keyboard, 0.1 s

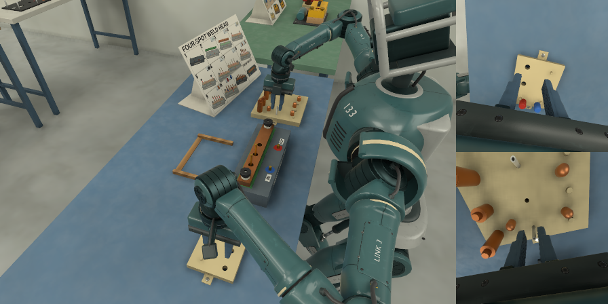R 189 677 1007, 1 100 0, 94 -1 -35, 20. L -24 615 352, 0 100 -1, -94 0 34, 35. Base. Camera 736, 0 68 74, 100 1 0

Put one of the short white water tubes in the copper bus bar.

R> x20
